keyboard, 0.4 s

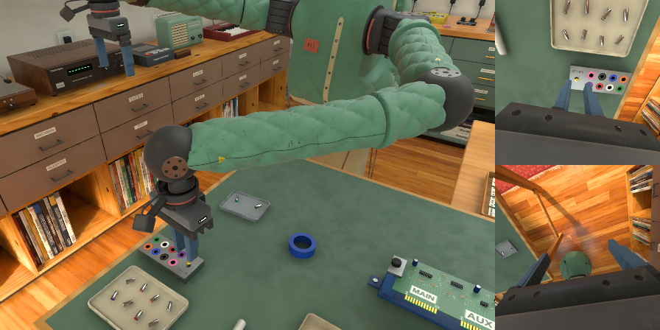R -335 264 876, 0 100 0, -76 0 65, 110. L -113 479 454, 0 100 0, -76 0 65, 24. Camera 538, 0 54 84, 100 0 0

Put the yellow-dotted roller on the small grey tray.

L> a1 f2
